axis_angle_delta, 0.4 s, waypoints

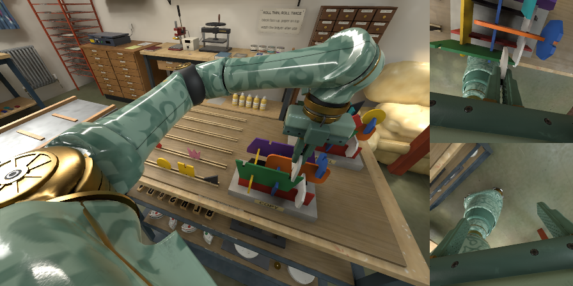R 354 -290 293, 0 0 -100, 0 -100 0, 110. L 452 119 238, 1 0 -100, 43 -90 0, 6. Base. Head 46 41. Camera 118 61 521, 52 54 -66, 72 -69 0

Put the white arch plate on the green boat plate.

right position: 0.0 0.0 0.0
left position: 0.0 0.0 -0.5; rotation: -0.65 0.76 -0.04 0.3; gripper: 0.0
base: 0.0 0.0 0.0
